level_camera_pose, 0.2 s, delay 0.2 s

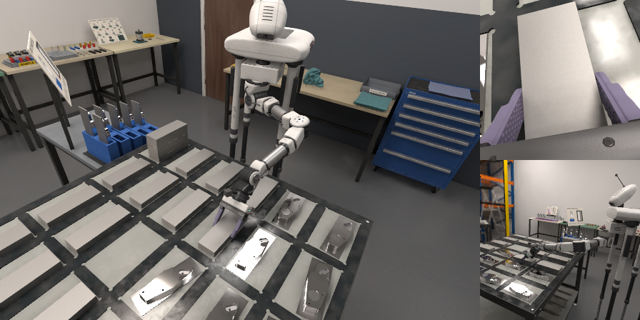R -8 802 670, -40 70 -59, -83 -1 56, 75. Base. Camera 820, 4 58 81, 100 -6 0
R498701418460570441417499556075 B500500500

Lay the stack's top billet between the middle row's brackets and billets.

R499701418460570441417500556088
